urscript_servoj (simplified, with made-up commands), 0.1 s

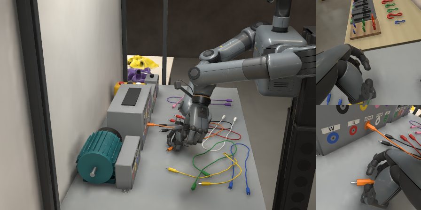R joints 76 -11 -87 52 -136 94 -19, 471 183 2, 32 20 -92, 36 -93 -8, 10, tips 17 28 108, 26 65 109, 6 44 75, -13 40 67. L joints 88 120 -100 123 -112 79 -40, 411 471 201, 37 -6 -93, 29 -94 18, 9, tips 17 -28 107, 26 -64 109, 6 -44 75, -13 -40 66. Torso joints 729. Base. Camera 388 1640 847, 9 -91 -40, -99 -11 1
right: servoj([1.3185, -0.1990, -1.5180, 0.9050, -2.3664, 1.6320, -0.3363])
right: rq_move(230)
right: set_thumb([0.017, 0.028, 0.108])
right: set_index([0.026, 0.065, 0.109])
right: set_middle([0.006, 0.044, 0.075])
right: set_ring([-0.013, 0.040, 0.067])
left: servoj([1.5392, 2.0950, -1.7413, 2.1481, -1.9561, 1.3794, -0.7015])
left: rq_move(230)
left: set_thumb([0.017, -0.028, 0.107])
left: set_index([0.026, -0.064, 0.109])
left: set_middle([0.006, -0.044, 0.075])
left: set_ring([-0.013, -0.040, 0.066])
set_torso([0.729])
set_base([0.000, 0.000, 0.0000])

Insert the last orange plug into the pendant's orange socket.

right: servoj([1.2950, -0.2093, -1.5113, 0.8896, -2.4018, 1.6259, -0.3440])
right: set_thumb([0.018, 0.029, 0.108])
right: set_index([0.025, 0.065, 0.109])
right: set_middle([0.006, 0.044, 0.074])
left: servoj([1.5400, 2.0929, -1.7405, 2.1444, -1.9540, 1.3803, -0.7038])
left: rq_move(229)
left: set_thumb([0.017, -0.028, 0.108])
left: set_ring([-0.013, -0.041, 0.066])
set_torso([0.728])
set_base([0.000, 0.000, -0.0001])
